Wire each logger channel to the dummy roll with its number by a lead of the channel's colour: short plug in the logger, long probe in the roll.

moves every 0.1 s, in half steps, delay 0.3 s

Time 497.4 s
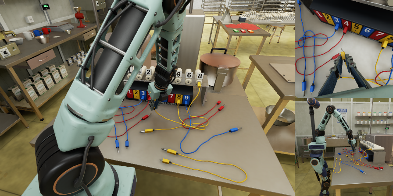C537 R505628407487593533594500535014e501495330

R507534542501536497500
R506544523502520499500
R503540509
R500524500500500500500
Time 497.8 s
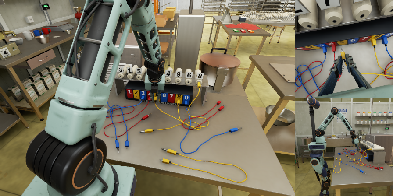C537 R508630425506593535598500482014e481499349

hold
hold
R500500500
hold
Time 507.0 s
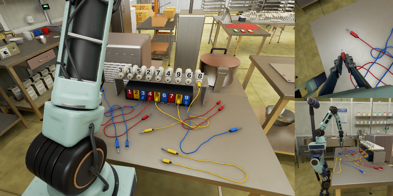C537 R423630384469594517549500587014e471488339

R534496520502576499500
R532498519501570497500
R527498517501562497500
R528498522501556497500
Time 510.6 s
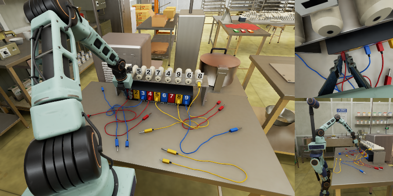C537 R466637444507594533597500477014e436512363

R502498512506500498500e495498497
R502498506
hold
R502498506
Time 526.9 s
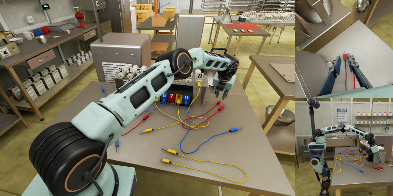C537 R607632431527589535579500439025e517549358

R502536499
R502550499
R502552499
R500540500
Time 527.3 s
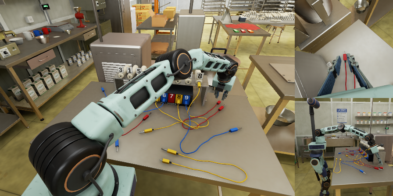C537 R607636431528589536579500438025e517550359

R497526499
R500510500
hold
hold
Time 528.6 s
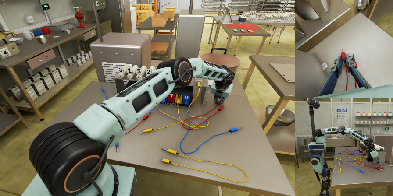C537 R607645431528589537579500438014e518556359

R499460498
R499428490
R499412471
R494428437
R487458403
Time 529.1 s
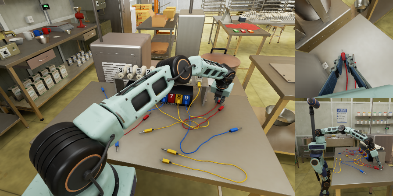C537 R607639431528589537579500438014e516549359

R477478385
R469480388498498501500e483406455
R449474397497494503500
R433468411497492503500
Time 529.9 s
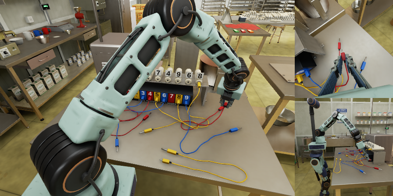C537 R595621396528588538581500441014e508510343

R383480509499482503500
R385490527499480503500
R391504546499480503500
R397516559500482500500e470496516
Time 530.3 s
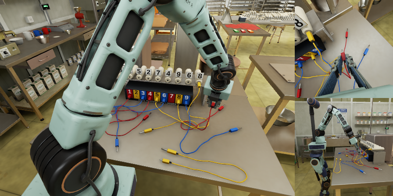C537 R569613389523588541588500452014e494491330

R412532571500484500500
R425546579501484502500
R433554585501486502500
R441556583502488499500
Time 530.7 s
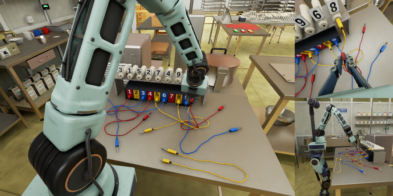C537 R548613398517588543593500463014e488489331

R456560565502492499500
R473564547503494501500
R489556525
R499542509
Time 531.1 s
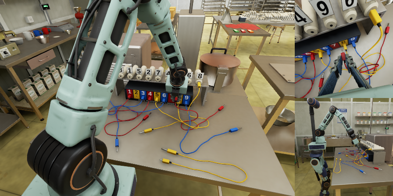C537 R532626417512589545597500474014e490498344

R503522501500500500500
hold
hold
hold
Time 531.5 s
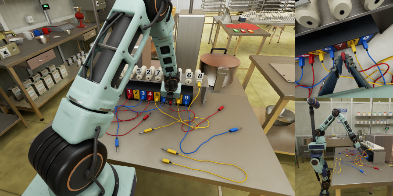C537 R530637422511588546597501476014e498504346

R501500502502498499500
R500500506
R501500510
R504498511
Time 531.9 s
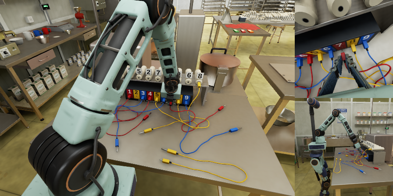C537 R530637422511588546597500476014e498504346

R502500514
R503500516499500498500
R505500522501500497500
R506498525
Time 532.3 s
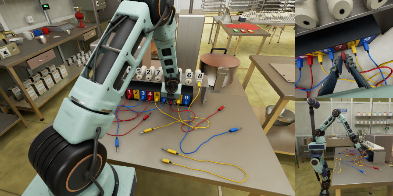C537 R530637424511588546597500477014e498505347

R505498528504500499500
R507498535506500498500
R507496535506500498500
R509496539
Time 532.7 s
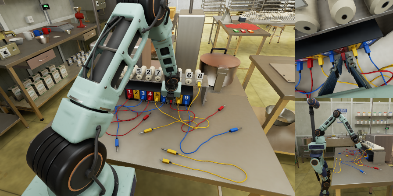C537 R531637426511588546597500477014e495506350

R507496542508502497500
hold
R506498530
R504498518506500498500
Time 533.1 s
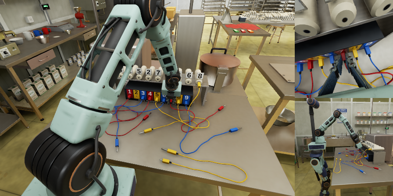C537 R531637427510589545597500477014e493507352

R501500508504498499500
R500500500502498499500
R499500498
hold
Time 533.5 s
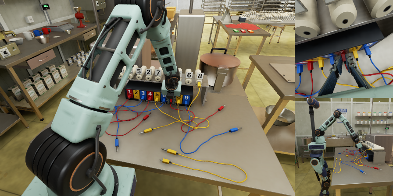C537 R531637428511588546597500476014e494507352

hold
R499500498500500500511
hold
R499500498501500502500
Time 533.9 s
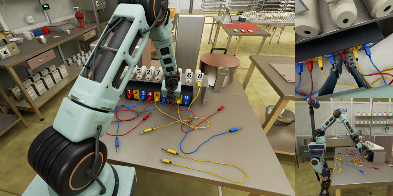C537 R531637428511588547597500477014e496507350

hold
hold
hold
hold
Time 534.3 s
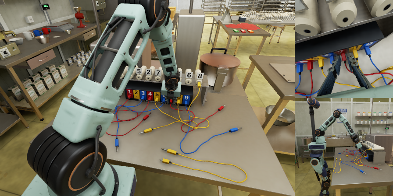C537 R531637428511588547597500477025e496507350

hold
R498482494e479486499
R493462485499500498500e462470494
R472450471497508499500e441454486
R448454458494516500500e419448485
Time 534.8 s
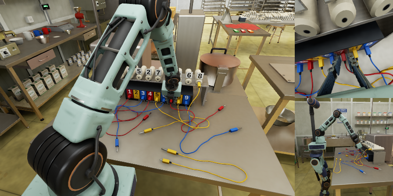C537 R531637428511588547597500477025e496507350

R424472449492524501500e398456491
R408490444491532503500e380468500
R401500442489534504500e372478502
R400502445489534504500e371484498
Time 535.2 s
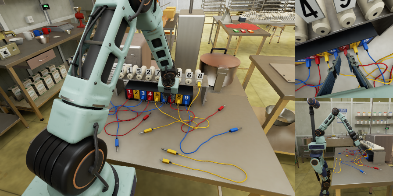C537 R525628422513589545596500472025e485498347

R402504446489534506500
R414510450491530505500
R443522466492520503500
R473530483496510501500
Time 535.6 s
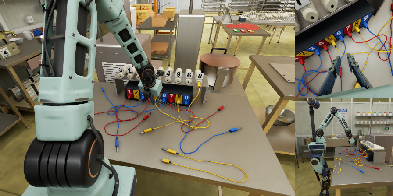C537 R502627409520592533585500447025e453491346

R492524494
R499510498
hold
hold
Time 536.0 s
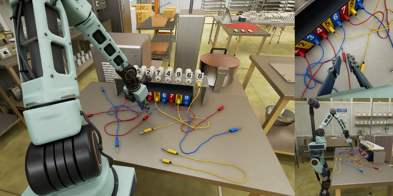C537 R491632403522594527577500437025e444494347

R498518501
R496540501
R496554501500502500500
R498554501
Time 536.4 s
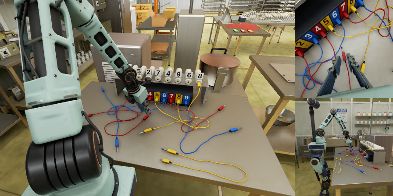C537 R491633403522594527577500437025e445494348

R498542501
R498526501501500502500
R497512499
hold
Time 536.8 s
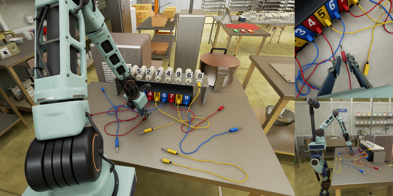C537 R490642403523594526577499436025e452498354

hold
R499504498498500501490
R499504498498500501490
R499504498498500501490
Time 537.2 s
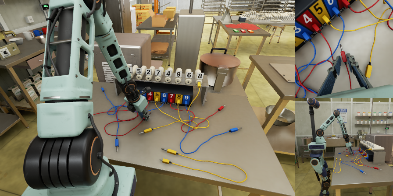C537 R490645403522594527577500436025e457499355

R501502497500500500484
hold
hold
hold
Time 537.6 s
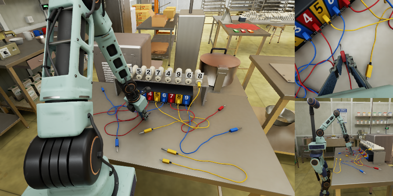C537 R490646403521594526577500436015e457500355

hold
hold
hold
R498496494487500506500
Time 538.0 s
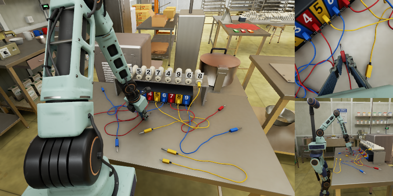C537 R490646403522594527577500436014e457499355

R495486491476500516500
R485474494465500528500e435526515
R491460490458500533500
R498430488
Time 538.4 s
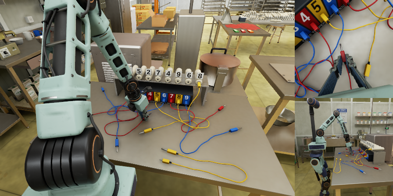C537 R490645402517596521577500436014e453500356

R500402494498500501500
R518390504515492489500
R544396519520482485500
R571418536520472485500
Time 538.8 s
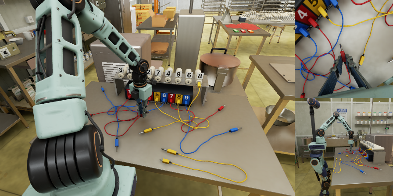C537 R488633401501600501577500436014e445503357

R586434543519466487500
R595442545520462489500
R595448547520462491500e566488489
R583466553517468494500
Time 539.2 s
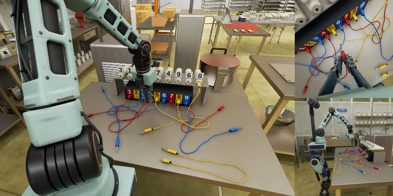C537 R501611406510598518588500452014e449489341

R566488558513476496500
R542506551509486497500
R519514538
R503512522
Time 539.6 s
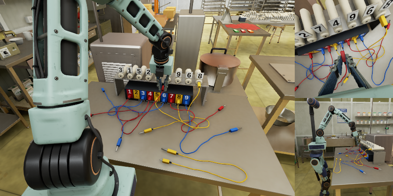C537 R518604416509595531596500473014e460488341

R499506509
hold
hold
R500500506498500501500
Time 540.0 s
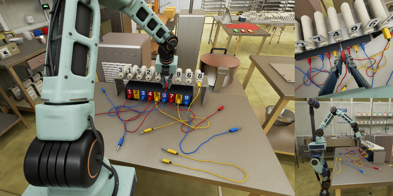C537 R522606423509593535597500477014e465492346

R500500513
R502500514498500501500
R502500512
R504500513
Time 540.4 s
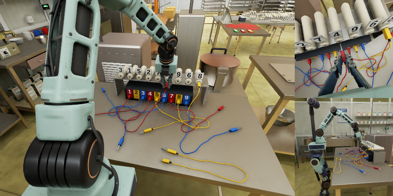C537 R522606424508594534597500477014e465493347

R503500516
R504500520
R506500523
R506500525502500499500
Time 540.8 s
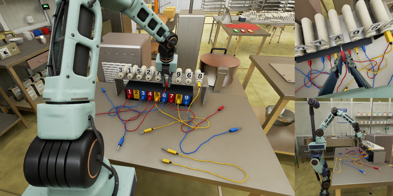C537 R523606427508594533597500477014e465494349

R506500530504500499500
R506498532
R509498539506500498500
R508498537
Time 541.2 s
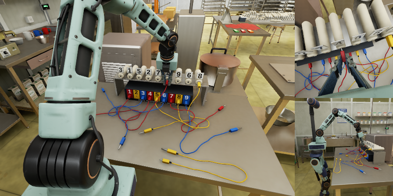C537 R524606431508594533597500477014e466497352

R508498537
R507498540
hold
R504500524
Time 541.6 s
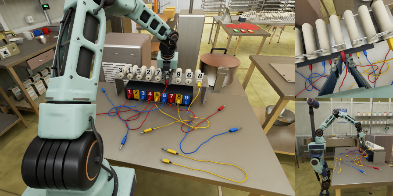C537 R524606433507594532597500477014e467500355

R502500512
R501500504506500498500
R499500496502500499500
R498500494e493498498
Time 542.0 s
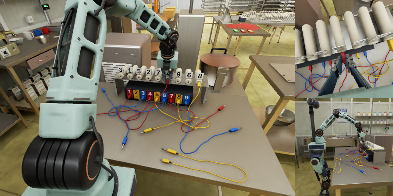C537 R525606434508594533597500477014e467499354

hold
hold
hold
R499498498
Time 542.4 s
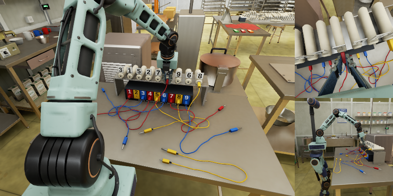C537 R525606434508594534597500477014e466499354

hold
hold
hold
R500500500
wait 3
R499500496500500500511
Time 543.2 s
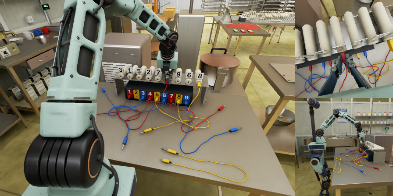C537 R525606434508594534597500477014e466499354

R498500494
hold
hold
hold
hold
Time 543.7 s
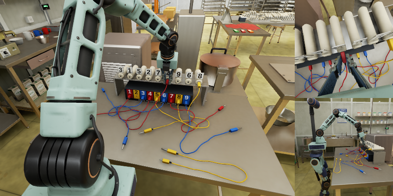C537 R524606433508594533597500477025e466499354

hold
R499484490
R494468475501500502500
R488462443
R482474413500496500500
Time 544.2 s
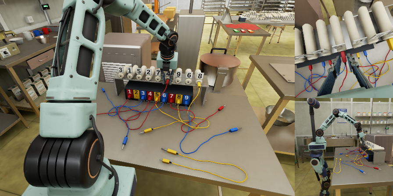C537 R524606433508594533597500477025e466498353

R483494396500484500500
R486514389498468501500
R493532384498452501500e533472441
R493540384498442501500
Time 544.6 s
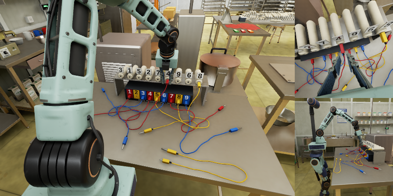C537 R521599419507594535598500479025e465487339

R495542388498438501500
R496542386498436501500
R497542387498438501500
R495542388498438501500
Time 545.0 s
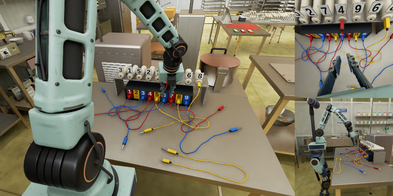C537 R519605398497593535600500509025e470483329

R495542388498436501500
R497542387498436501500e539514504
R496544386498436501500
R495542388498438501500
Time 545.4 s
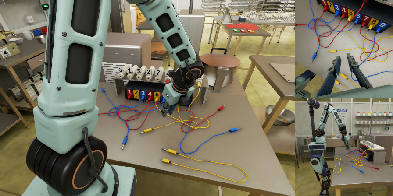C537 R518615370480594529582499558025e482483323

R496542398498444501500
R498542417497452499500
R498542448497470499500
R499536477497486499500e534516499
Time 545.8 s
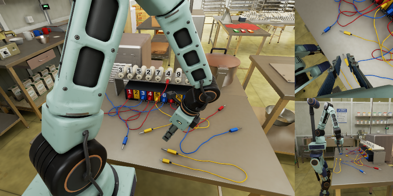C537 R516623349470594519552499586025e489486324

R500520494
hold
R501500502500500500500
R501500502
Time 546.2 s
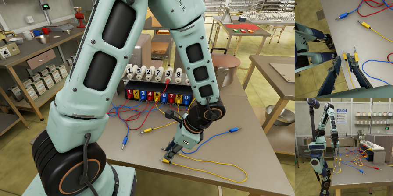C537 R516632336467594510529500596025e498490323

R500504500
R500520500500502500500e518510498
R501538502e536520494
R501550504e548528493
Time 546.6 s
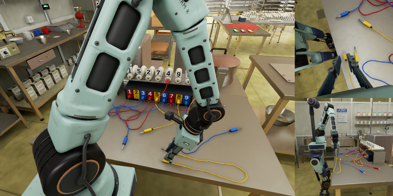C537 R516633337467594510529500596025e498490323

R501552504502502499500e553530487
R501540502e542524486
R500526500e527516491
R500512500e511506494
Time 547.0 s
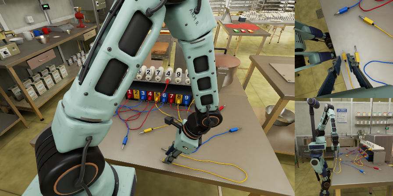C537 R516641337467594510530500595025e508496322

R500506500499500498490e504504499
R500506500500500500490
R500506500500500500490
R499506498498500501483
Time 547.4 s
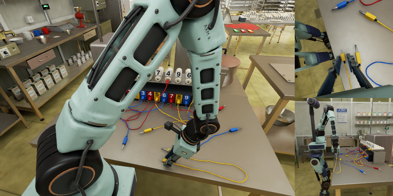C537 R516645337467594511531499595025e511498320

hold
hold
hold
hold
